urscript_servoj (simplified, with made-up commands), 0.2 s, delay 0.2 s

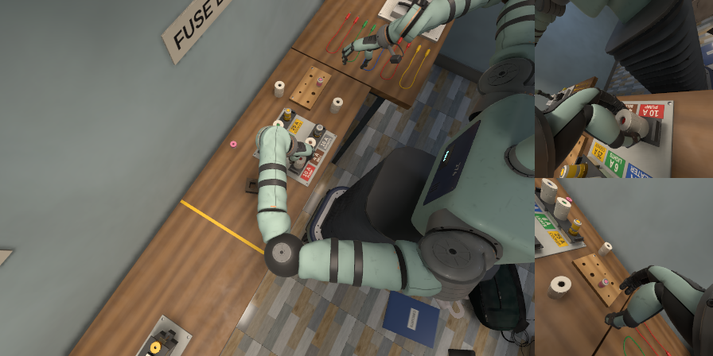R joints 43 95 -43 134 76 -63 73, 426 -299 151, 0 1 -100, 99 16 0, 47, tips 12 10 105, 18 69 106, 3 69 106. L joints 71 44 -68 91 139 -90 -52, 422 71 74, 0 0 -100, 67 74 0, 36, tips 12 -15 104, 17 -64 106, 3 -64 105. Torso joints 251. Base. Camera 370 397 860, 14 -27 -95, -86 -51 2
right: servoj([0.7540, 1.6667, -0.7538, 2.3320, 1.3283, -1.1001, 1.2765])
right: rq_move(107)
right: set_thumb([0.012, 0.010, 0.105])
right: set_index([0.018, 0.069, 0.106])
right: set_middle([0.003, 0.069, 0.106])
left: servoj([1.2475, 0.7721, -1.1860, 1.5929, 2.4226, -1.5640, -0.9039])
left: rq_move(141)
left: set_thumb([0.012, -0.015, 0.104])
left: set_index([0.017, -0.064, 0.106])
left: set_middle([0.003, -0.064, 0.105])
set_torso([0.251])
set_base([0.000, 0.000, 0.0000])

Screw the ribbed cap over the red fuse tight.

right: servoj([0.7532, 1.6669, -0.7540, 2.3303, 1.3284, -1.0984, 1.2743])
right: rq_move(106)
left: servoj([1.1767, 0.9807, -1.2245, 1.9590, 1.7519, -0.9588, -0.0537])
left: rq_move(107)
left: set_thumb([0.013, -0.009, 0.104])
left: set_index([0.018, -0.068, 0.106])
left: set_middle([0.004, -0.069, 0.105])
set_base([0.000, 0.000, -0.0006])
